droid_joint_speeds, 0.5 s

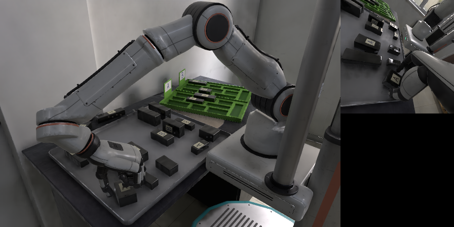R joints -67 43 81 -39 115 140, 281 451 45, 0 0 -100, -36 -93 0, 44, tips 21 21 177, 21 111 178, 9 62 105, -14 57 94, -30 55 84. Torso joints 427. Camera -193 732 573, 62 -63 -46, -71 -70 0

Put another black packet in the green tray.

[0.00, 0.00, 0.00, 0.00, 0.00, 0.00, 0.74, 0.000, 0.008, 0.000, 0.000, -0.004, 0.000, 0.000, 0.000, 0.000, 0.000, 0.000, 0.000, 0.000, 0.000, 0.000, 0.000]
